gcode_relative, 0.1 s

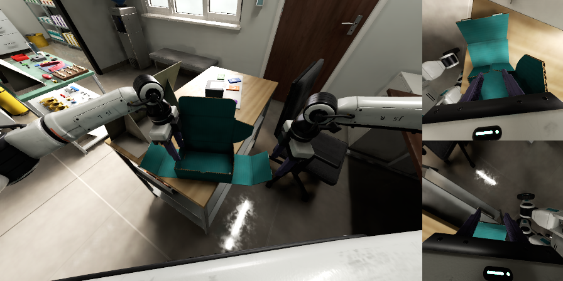R 392 -293 864, 1 3 -100, -97 23 -1, 68. L 480 76 887, -1 -11 -99, 97 -23 1, 55. Base. Head -7 50. Camera 144 -10 1330, 64 -8 -76, -12 -99 0

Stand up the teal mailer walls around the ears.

T1 G91 G1 X2.0 Y8.5 Z-15.1 A5.0 B-0.7 C-0.1 S67.7
T2 G91 G1 X0.0 Y0.0 Z0.0 A0.0 B0.0 C0.0 S55.7
